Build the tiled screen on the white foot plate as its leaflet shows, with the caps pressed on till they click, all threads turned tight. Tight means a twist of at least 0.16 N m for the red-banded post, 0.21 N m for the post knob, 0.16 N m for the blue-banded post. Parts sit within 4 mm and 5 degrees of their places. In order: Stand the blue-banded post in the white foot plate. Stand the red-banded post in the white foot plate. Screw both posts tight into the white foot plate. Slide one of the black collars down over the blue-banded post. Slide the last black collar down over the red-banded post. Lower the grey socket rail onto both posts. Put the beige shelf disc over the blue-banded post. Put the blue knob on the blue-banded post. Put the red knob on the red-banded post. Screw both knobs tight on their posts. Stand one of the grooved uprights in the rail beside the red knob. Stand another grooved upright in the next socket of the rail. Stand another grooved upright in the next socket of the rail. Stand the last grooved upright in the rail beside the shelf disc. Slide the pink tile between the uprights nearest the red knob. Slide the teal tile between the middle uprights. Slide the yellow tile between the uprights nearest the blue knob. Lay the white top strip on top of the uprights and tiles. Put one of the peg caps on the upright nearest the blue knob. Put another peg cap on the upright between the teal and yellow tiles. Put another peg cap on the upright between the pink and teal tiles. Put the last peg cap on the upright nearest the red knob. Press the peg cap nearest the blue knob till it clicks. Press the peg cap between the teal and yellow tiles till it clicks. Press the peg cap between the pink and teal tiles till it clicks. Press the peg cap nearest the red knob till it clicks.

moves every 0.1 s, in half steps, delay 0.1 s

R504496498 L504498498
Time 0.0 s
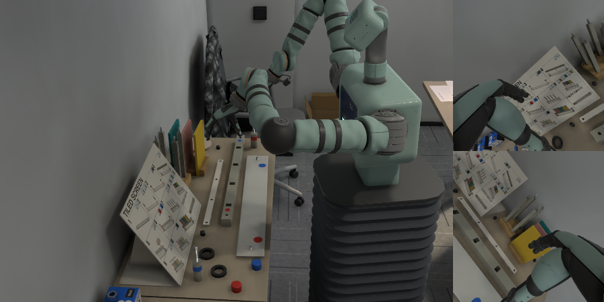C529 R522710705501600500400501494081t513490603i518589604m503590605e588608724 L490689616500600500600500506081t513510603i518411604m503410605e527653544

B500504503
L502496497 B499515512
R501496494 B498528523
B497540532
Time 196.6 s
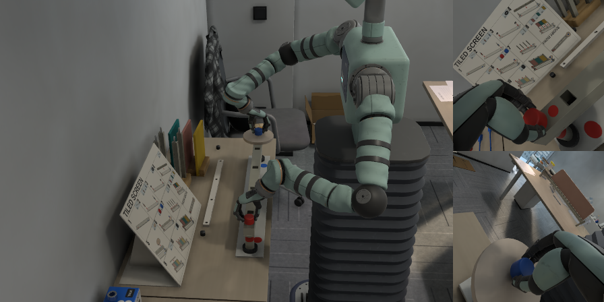C529 R523744728500600500599500514025t512519604i517557605m504556605e556675758 L507747586500600500599500487024t513482605i517446605m503444605e585698534

R503502499500594500500 L505504503499594497500
R502502501500598500500 L506504501501598498500
R502502501500596500500 L505504496503596499500
R502502501499596502500 L503504495500594500500
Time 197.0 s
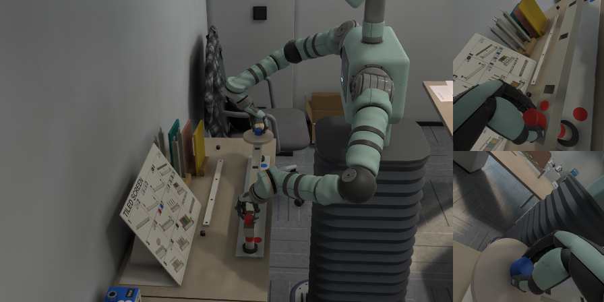C529 R523745728500600501586500448025t513519605i517557605m504556605e561675763 L508748587501600499568499427024t511482605i517446605m503444605e574679524

R502502501499596502500 L503502495500592500500
R502502501498598499500 L504502498501596498500
R500502500498602499500 L502504497503602499500
R499502502500604500500 L502502497503606499500
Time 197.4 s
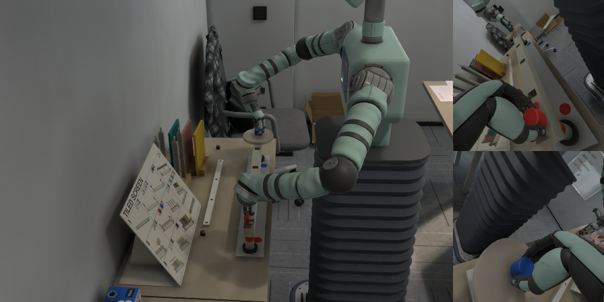C529 R523745728500600501528500404025t513520604i517557605m504556605e574675771 L508748586500600499503499400024t513481605i517446605m503444605e562673526

R501502503499604502500 L502502497500606500500
R501502503499602502500 L502504497498602499500
R500504504500600500500 L502502497498598499500
R502504501500596500500e542492512 L499502497498596499500
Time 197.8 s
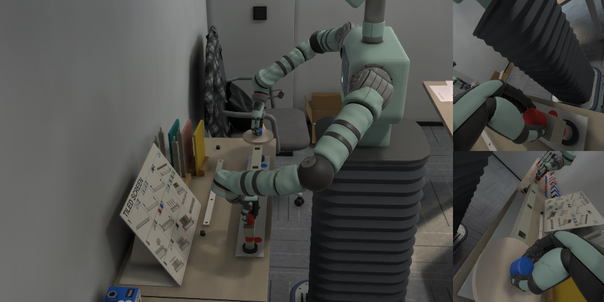C529 R522745728501600501452501412024t514520604i517558605m504557605e589672778 L509748586500600500431500427024t512481605i517446605m503444605e550677536

R504504498499592502500e562550491 L499502497498596499500
R503504499499594502500t500520494e573592472 L501502498500598500500
R502504501499600502500 L501502498500600500500
R500502500501604503500 L499502497498602499500
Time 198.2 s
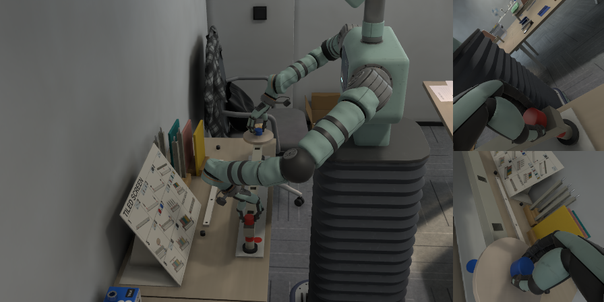C529 R522745727501600500406501465024t513520604i517558605m504557605e601679777 L508748585500600501400500492024t513482605i517446605m503444605e539677546

R501502503502608501500 L499502497498604499500
R501502503502606501500 L498502499500606500500
R501502503502606501500 L498504499499606502500
R501502503502600501500 L498502499497598501500
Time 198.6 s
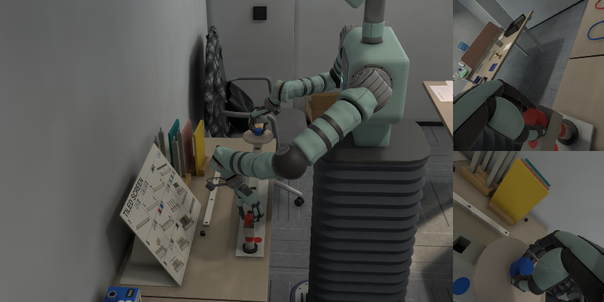C529 R522745728500600500410500543025t514520604i517557605m504556605e607703760 L508748585500600501425499566024t513482605i517446605m503444605e535678552

R502502501503580499500 L500502500498578499500
R502502501503554499500 L500502500500554500500e509504494
R502502501500526500500 L501502498500528500500
R502502501500508500500 L503502499
